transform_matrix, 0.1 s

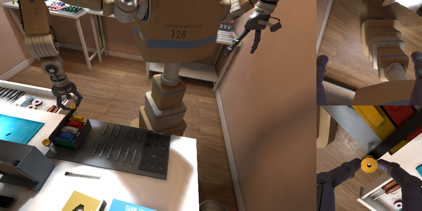R 89 -584 121, -1 0 -100, 25 -97 0, 20, tips 0 -19 145, 0 18 146. L 281 144 438, 0 0 -100, 0 -100 0, 126, tips 0 75 146, 0 -74 147. Base. Camera 682 -431 689, -61 33 -72, 38 92 11
right matrix: 0.967 0.254 -0.005 0.089 0.254 -0.967 0.003 -0.584 -0.004 -0.004 -1.000 0.121; gripper: 0.020; thumb: 0.000 -0.019 0.145; index: 0.000 0.018 0.146
left matrix: 1.000 0.000 -0.002 0.281 0.000 -1.000 0.003 0.144 -0.002 -0.003 -1.000 0.438; gripper: 0.126; thumb: 0.000 0.075 0.146; index: 0.000 -0.074 0.147
base: 0.000 0.000 0.000

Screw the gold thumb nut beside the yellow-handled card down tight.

right matrix: 0.791 0.612 -0.007 0.090 0.612 -0.791 0.001 -0.585 -0.005 -0.005 -1.000 0.121; gripper: 0.024; thumb: 0.000 -0.022 0.145; index: 0.000 0.021 0.146
